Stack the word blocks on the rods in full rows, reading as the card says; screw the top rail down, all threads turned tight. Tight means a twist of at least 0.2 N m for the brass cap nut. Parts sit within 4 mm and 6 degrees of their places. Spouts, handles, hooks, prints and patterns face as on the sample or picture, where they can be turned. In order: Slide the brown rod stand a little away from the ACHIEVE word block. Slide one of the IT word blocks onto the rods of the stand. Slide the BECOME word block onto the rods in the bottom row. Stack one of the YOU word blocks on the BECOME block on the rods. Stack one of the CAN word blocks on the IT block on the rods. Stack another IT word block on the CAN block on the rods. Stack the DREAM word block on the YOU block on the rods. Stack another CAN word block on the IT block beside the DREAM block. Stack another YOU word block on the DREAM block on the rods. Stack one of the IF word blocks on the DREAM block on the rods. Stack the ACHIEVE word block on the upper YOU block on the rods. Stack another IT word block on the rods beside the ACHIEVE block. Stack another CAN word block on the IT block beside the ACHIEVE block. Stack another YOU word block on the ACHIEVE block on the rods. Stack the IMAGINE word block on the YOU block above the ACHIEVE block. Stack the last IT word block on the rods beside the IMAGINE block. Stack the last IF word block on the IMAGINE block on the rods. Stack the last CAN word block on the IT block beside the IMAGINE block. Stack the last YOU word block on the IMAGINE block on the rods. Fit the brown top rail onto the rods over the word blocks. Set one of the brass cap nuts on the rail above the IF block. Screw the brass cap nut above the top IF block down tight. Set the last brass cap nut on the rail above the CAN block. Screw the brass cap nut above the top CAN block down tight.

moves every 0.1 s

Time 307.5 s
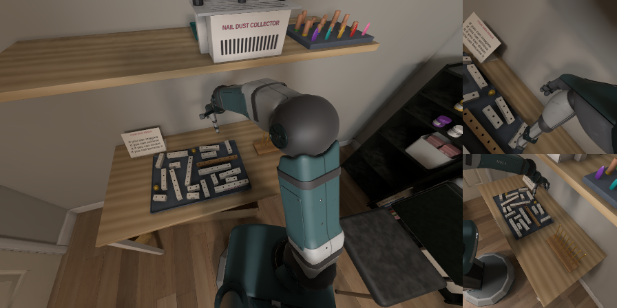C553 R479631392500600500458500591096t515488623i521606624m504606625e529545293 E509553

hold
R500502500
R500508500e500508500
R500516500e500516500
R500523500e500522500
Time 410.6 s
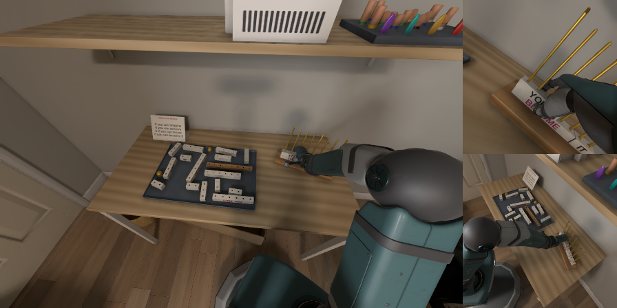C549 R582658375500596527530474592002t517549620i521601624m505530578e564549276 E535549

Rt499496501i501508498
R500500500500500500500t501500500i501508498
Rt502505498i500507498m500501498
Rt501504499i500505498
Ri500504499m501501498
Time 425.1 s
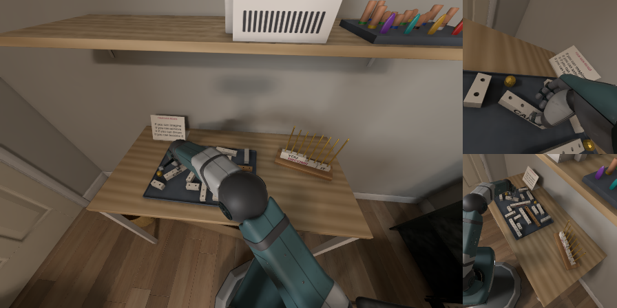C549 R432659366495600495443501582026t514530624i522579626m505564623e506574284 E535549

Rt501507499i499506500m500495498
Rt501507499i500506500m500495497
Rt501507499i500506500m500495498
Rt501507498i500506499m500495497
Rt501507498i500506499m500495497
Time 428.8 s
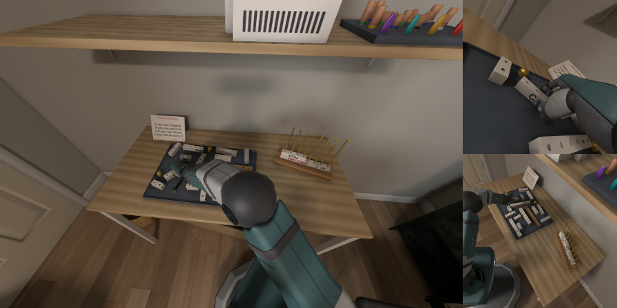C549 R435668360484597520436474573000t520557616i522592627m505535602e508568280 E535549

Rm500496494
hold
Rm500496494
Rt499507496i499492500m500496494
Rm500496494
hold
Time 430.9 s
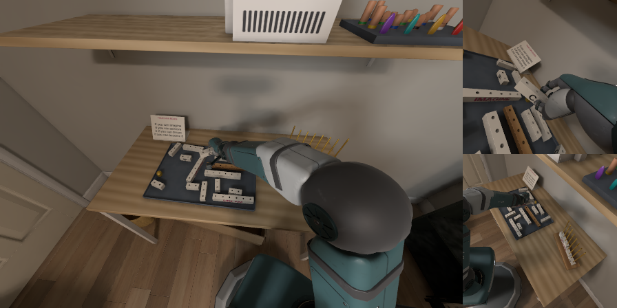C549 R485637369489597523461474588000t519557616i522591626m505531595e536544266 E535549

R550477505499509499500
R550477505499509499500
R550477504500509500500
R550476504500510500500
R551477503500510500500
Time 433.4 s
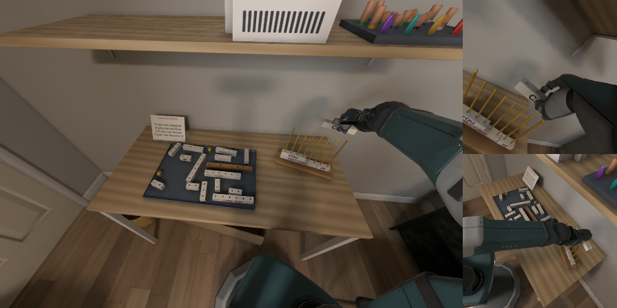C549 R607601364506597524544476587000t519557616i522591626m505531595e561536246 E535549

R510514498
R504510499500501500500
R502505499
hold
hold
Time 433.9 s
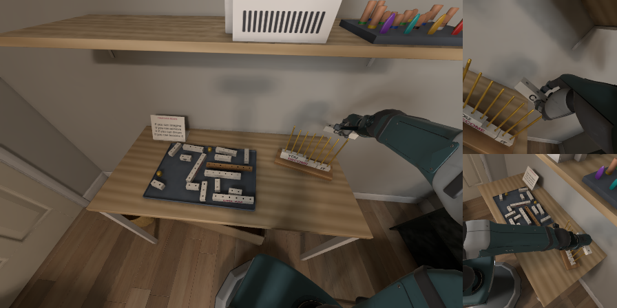C549 R610605363507597523545476586000t519557616i522591626m505531595e562536247 E535549

hold
R500501500
R500502500
R500503501
R500504501500501501500
R500505501
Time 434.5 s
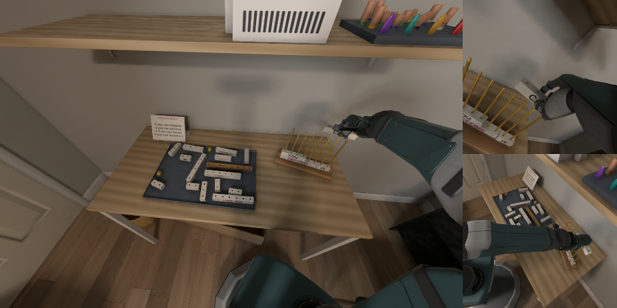C549 R610606363506597523545476586000t519557616i522591626m505531595e562536248 E535549

R500505500
R500505500
R500505500
R500505500
R500504500
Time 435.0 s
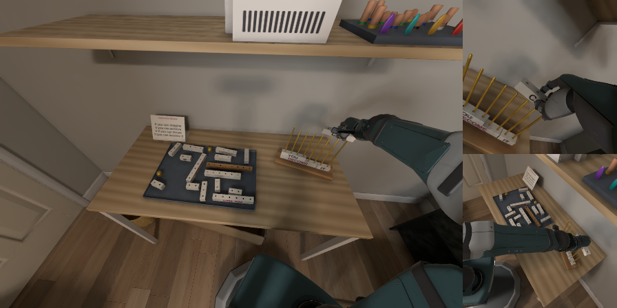C549 R610609363506597523546477586000t519557616i522591626m505531595e562537249 E535549

R500504500
R500505500
R500505500
R500505500
R500505500
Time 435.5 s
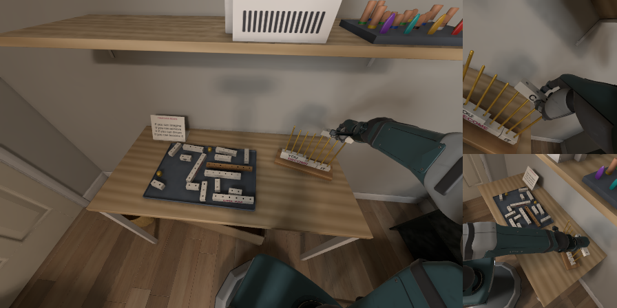C549 R610611363506597523546477586000t519557616i522591626m505531595e563537249 E535549

R500505500
R500505500
R500504500
R500503500
R500503500
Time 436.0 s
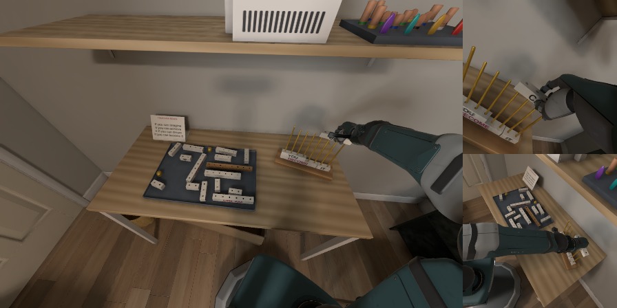C549 R610614363506597523546477586000t519557616i522591626m505531595e563537250 E535549

R500503500
hold
hold
hold
R500504500
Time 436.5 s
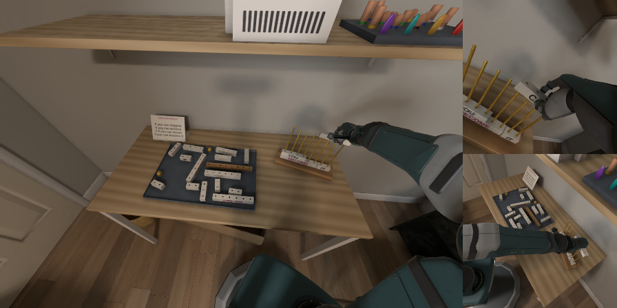C549 R610615364506597523546477586000t519557616i522590626m505531595e563537251 E535549

R500509500
R500516500
R500522500
R500527500
R501530499
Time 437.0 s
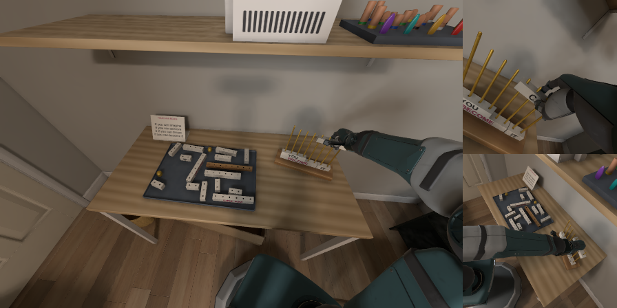C549 R610623364506597524546476586000t519557616i522591626m505530593e565538254 E535549

R501535500t501506496i499494500m500500499
R501535501t501506497
R500533501
R500533501t499505497i499494501
R501533501
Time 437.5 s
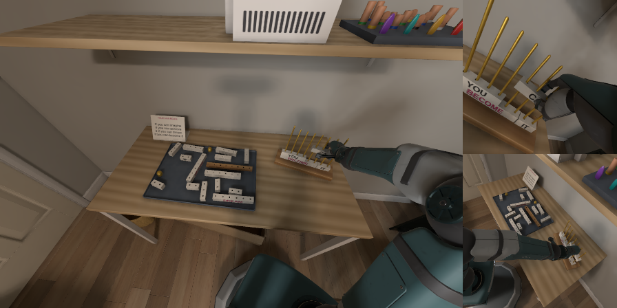C549 R610640363506597524546476586000t520558616i522592626m505529593e568542261 E535549

R501531501
R501528501
R500525501
R500520500
R500516500
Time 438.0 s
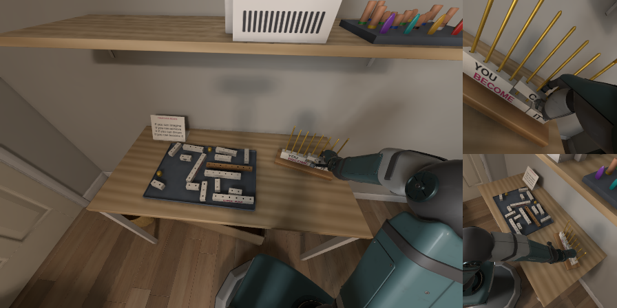C549 R610653363506597524546476586000t520558616i522592626m505530593e571546269 E535549

R500511500t500505497
R500508500
hold
Rt499505497
hold
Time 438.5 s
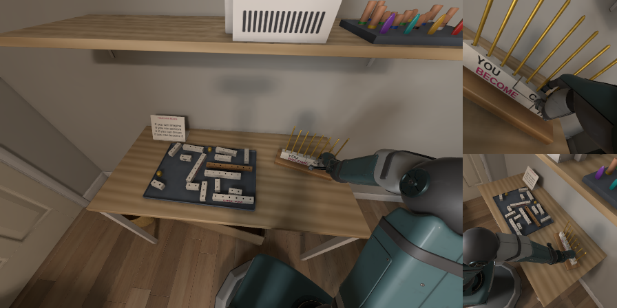C549 R610656363506597524546476586000t520558616i522592626m505530593e572547270 E535549

hold
Rt495487506i500501500
Ri501508499
Rt494486506
Rt498493503i501508498
Rt499499501i500508498
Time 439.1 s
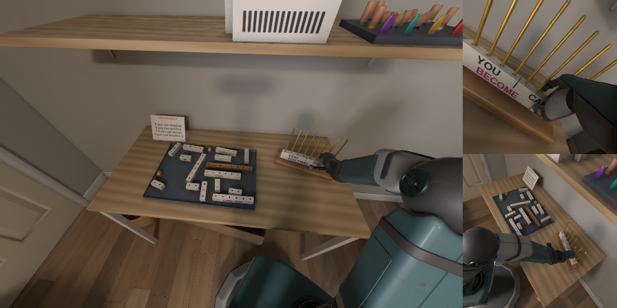C549 R610657363506597523546477586002t517548621i523600625m505529592e572547270 E535549

Rt500502500i499508498m500501501
Ri499508497
Rt499501499i500508497
Ri500508497
hold
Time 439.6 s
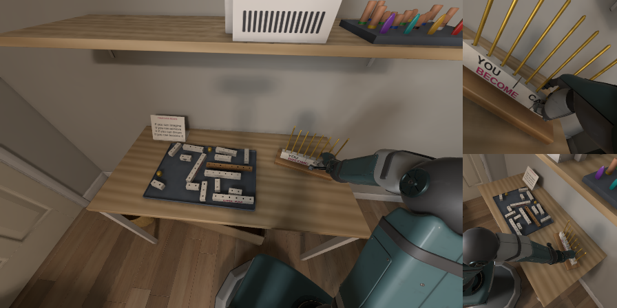C549 R610657363506597523546477586006t519551620i523615620m505530593e572547270 E535549

Rt499500500i500506497
Rt499500500
R500499500t499501499
R500493500t499499500
R500485501
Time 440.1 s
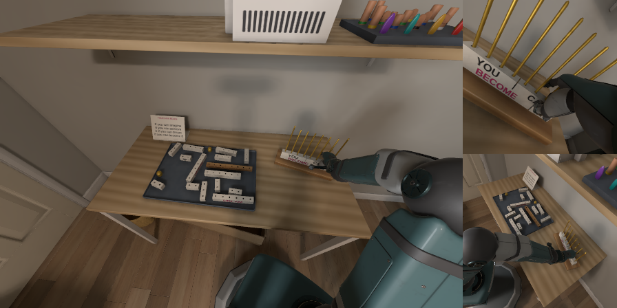C549 R610655363506597523546477586007t518552619i523620618m505530593e572547270 E535549

R500474501
R500465500t499498501
R501457500t499497501
R501452500t499497501
R500450501t499496501
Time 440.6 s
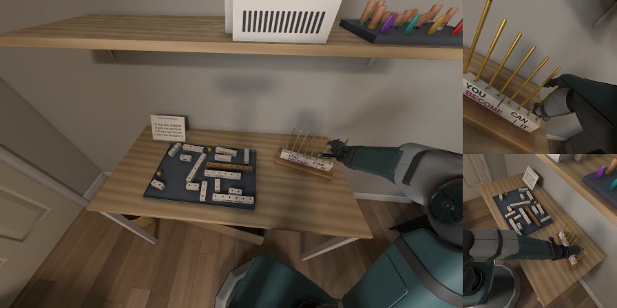C549 R611634363506597524546476586009t518550620i523620618m505529593e567541260 E535549

R500449501
R500449501
R500451501t499497501
R500460501
R500470500
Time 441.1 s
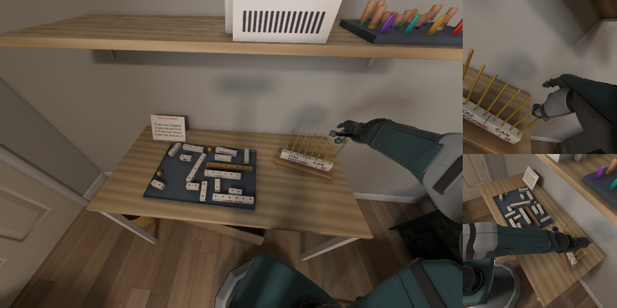C549 R610612364506597523546476586012t518548620i523620618m505529593e563537250 E535549

R500484500
R500494500
hold
hold
R497492501500499500500t498485503i501483507m500514517
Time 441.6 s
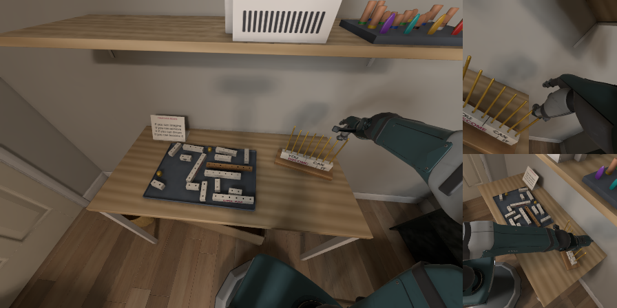C549 R610608364506597523546477586012t518547620i523619618m505530593e562536249 E535549

R491485501499497499500t497475504i501474508m502542532
R478486501498492496500t498476503i501477506
R466492500497488494500t499479501i500483501
R458500500496485492500i500488500m500509503
R454504499497483492500t499496500i500488500
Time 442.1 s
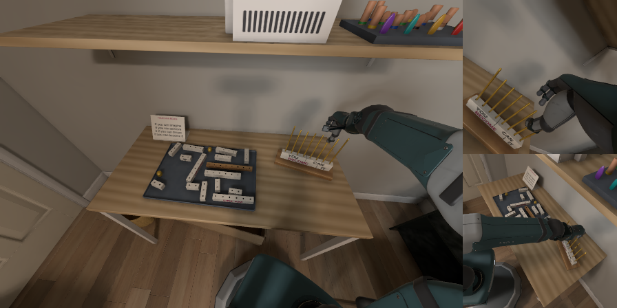C549 R598603364510597521530477593047t515518624i524589625m507571625e559535245 E535549

R452508498497483491500t500505500i500487500
R452510497497483492500t500503500i500488500
R452511497498483492500t500504500i500490500
R452511496498483492500t500503500i500495500
R453513495498482492500t500501500i500500499m500499500
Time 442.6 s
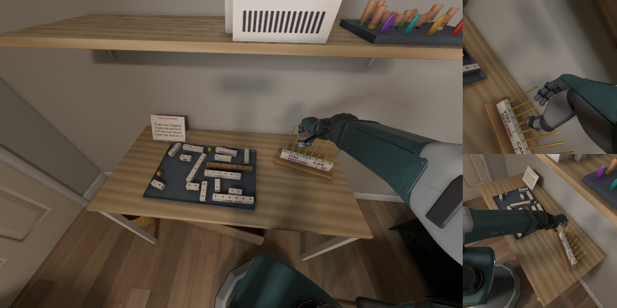C549 R573609362520596521493480598035t515522624i524572625m507571625e555534241 E535549

R453515495498482492500t500506499i500498499m500497499
R454518494499483492500t500502500i500498500m500499500
R454519493500483492500t500506499i500496500m500497499
R454520492500482492500t500498501i500500501m500502501
R454521491500482492500
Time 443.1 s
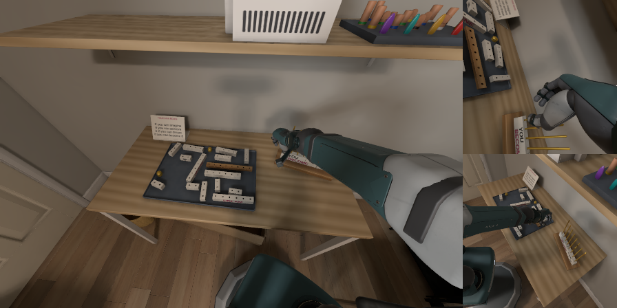C549 R550618359528592528460485590030t515525624i524570625m507569625e553534240 E535549

R455521490500482492500
R455521490500483492500t500499500m500501500
R456521490500483492500
R456521489501483492500
R456520488502482492500
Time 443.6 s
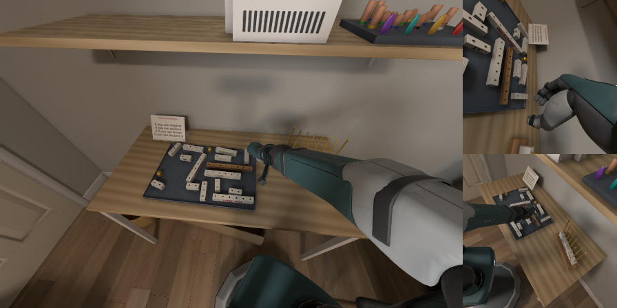C549 R528629354531587538432492573033t515523625i524571626m507571625e550535243 E535549

R456520487502482492500
R457521486502483492500
R457521486502483493500
R458521485502483493500
R458521485503482492500
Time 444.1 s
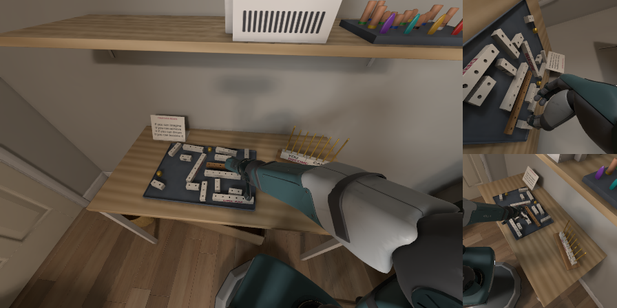C549 R507639348530581551412502548033t515523625i524571626m507571625e545536248 E535549

R459521484503482492500
R459521484504483493500
R462520484504484494500
R466518485503485494500
R473517487502488495500
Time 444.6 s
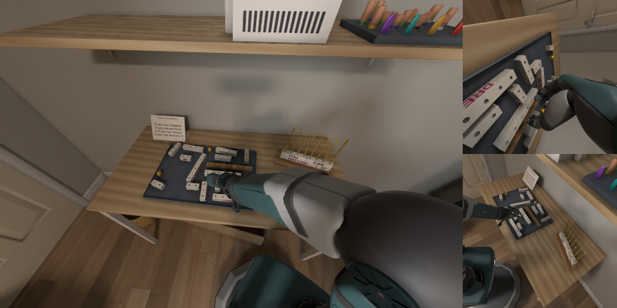C549 R488649341523574564403512521033t515523625i524571626m507571625e537539254 E535549

R480517490502492497500
R488515494501495499500
R494511497
R498506499
R499502499500500500500
